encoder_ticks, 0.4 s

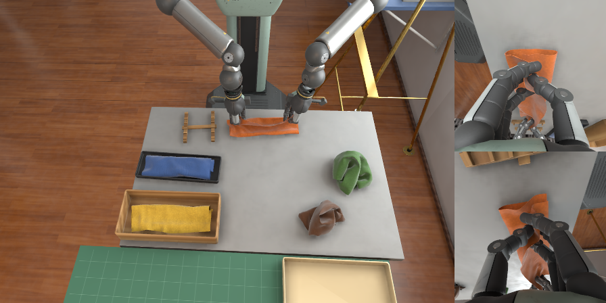R joints 109 8 -121 76 -62 27 -20, 603 -29 826, -2 9 -100, -100 0 2, 0, tips 0 -3 144, 23 -6 143, 0 13 150, -23 -7 143. L joints 107 35 -115 90 -65 20 -34, 590 180 823, 1 -19 -98, 100 0 1, 0, tips 0 4 145, 23 7 143, 0 -11 150, -23 5 143. Torso joints 606. Base. Camera 1421 11 1870, -54 -6 -84, -5 100 -4
3286,2136,673,2909,1341,2360,1819,0,0,-3,144,23,-6,143,0,13,150,-23,-7,143,3262,2448,737,3068,1311,2271,1663,0,0,4,145,23,7,143,0,-11,150,-23,5,143,606,0,0,2048

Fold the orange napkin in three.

3265,2105,653,2839,1333,2412,1785,0,0,11,136,23,-5,143,0,-5,143,-23,-6,143,3242,2413,725,2998,1299,2321,1632,0,0,-11,136,23,8,142,0,8,142,-23,5,143,606,0,0,2048
